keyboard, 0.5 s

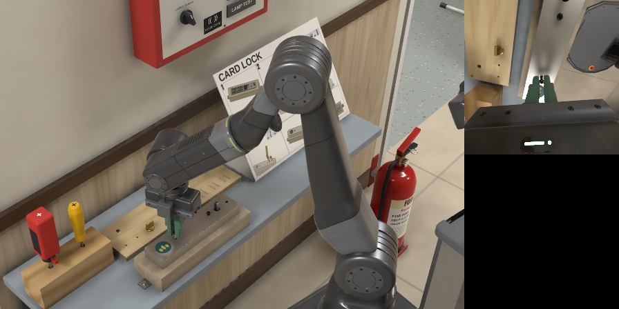R -118 1106 1099, 0 100 0, 92 0 -39, 8. Base. Camera 1204, 0 63 78, 100 -1 0

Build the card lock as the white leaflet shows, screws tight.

> f10 x8
